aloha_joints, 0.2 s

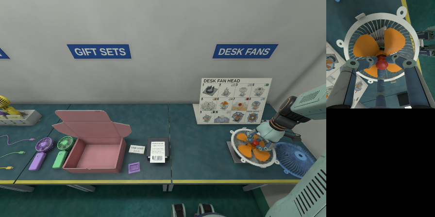R joints 37 17 115 7 42 -166, 331 -258 148, 0 -1 -100, -55 83 0, 22, tips 0 -16 145, 18 11 146, -17 11 145. Torso joints 261. Base. Camera 53 210 708, 67 0 -74, 0 -100 0
[0.643, 0.289, 2.005, 0.129, 0.728, -2.889, 0.15, 0.000, -0.016, 0.145, 0.018, 0.011, 0.146, -0.017, 0.011, 0.145, 0.261, 0.000, 0.000, 0.000]

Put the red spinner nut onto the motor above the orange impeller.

[0.643, 0.291, 2.007, 0.129, 0.724, -2.890, 0.14, 0.000, 0.009, 0.129, -0.021, -0.008, 0.113, 0.022, -0.007, 0.113, 0.261, 0.000, 0.000, 0.000]
